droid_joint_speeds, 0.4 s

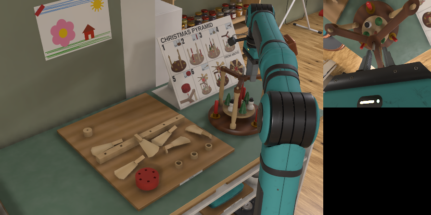R joints 65 7 84 0 89 75, 347 -599 188, 0 1 -100, 64 -77 0, 32. Camera -6 620 848, 43 -72 -55, -86 -52 0

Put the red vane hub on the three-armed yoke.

[0.00, 0.00, -0.07, 0.00, 0.07, 0.00, 0.71]
